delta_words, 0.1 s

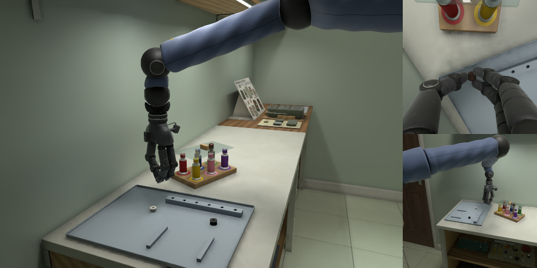R -139 380 911, -1 100 1, 67 2 -74, 8, tips 0 -15 176, 15 16 178, -15 15 177. Base. Camera 450, 0 26 97, 100 1 0

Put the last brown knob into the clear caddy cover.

R right 23 up 32 away 26 cw 4 close 8t500504498i500497499m500497499 B500500500
